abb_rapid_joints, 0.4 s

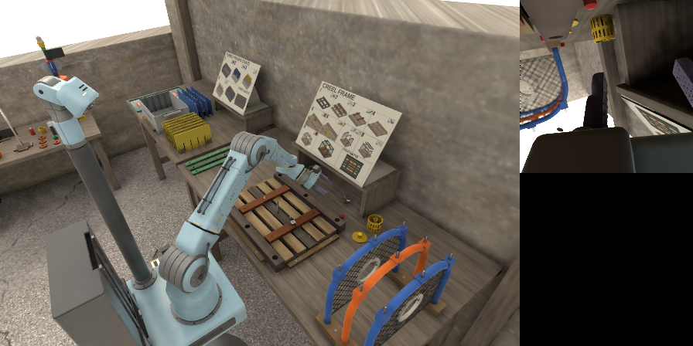R joints -22 54 2 84 -96 78 -69, 688 94 108, 42 -76 -50, 88 48 1, 61. Torso joints 497. Base. Camera -10 -622 950, 39 70 -60, 84 -54 -8
MoveAbsJ [-22.3,53.9,2.4,83.8,-96.1,78.5,-69.0], vmax, fine, tool0;
g_MoveTo 60.6;
Set_torso [496.7];
Set_base [0.0,0.0,0.0];

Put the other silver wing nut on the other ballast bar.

MoveAbsJ [-23.3,66.6,0.8,64.3,-91.7,84.6,-77.1], vmax, fine, tool0;
